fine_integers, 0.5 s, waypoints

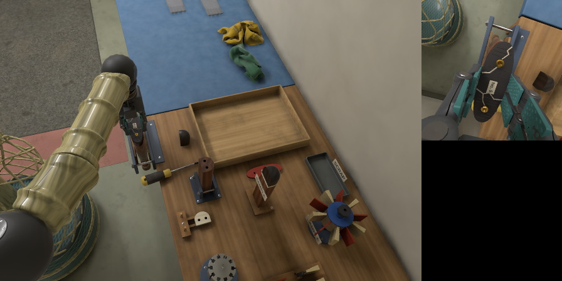R 618 54 155, 1 0 -100, 96 28 1, 40. Base. Camera 808 -522 983, 5 53 -85, 100 -2 5
61770,5391,15518,18820,25087,74,4003,0,0,0

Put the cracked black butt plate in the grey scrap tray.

62735,5211,18808,18816,25082,76,3184,0,2,0
